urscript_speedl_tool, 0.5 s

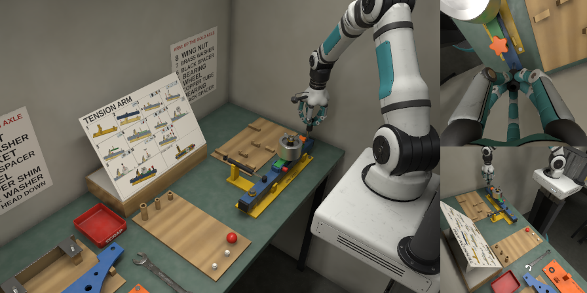R 369 791 1197, 1 100 -1, 45 0 89, 17, tips 0 -17 146, 16 -5 146, 10 13 146, -10 13 146, -16 -5 146. Base. Camera 953, 1 61 79, 100 -2 0

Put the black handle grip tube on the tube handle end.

speedl(in_tool([0.000, 0.000, 0.028, 0.00, 0.00, 0.00]), a=5)
rq_move(252)
set_thumb([0.000, 0.000, 0.000])
set_index([0.000, 0.000, 0.000])
set_middle([0.000, 0.000, 0.000])
set_ring([0.000, 0.000, 0.000])
set_little([0.000, 0.000, 0.000])
set_base([0.000, 0.000, 0.000])
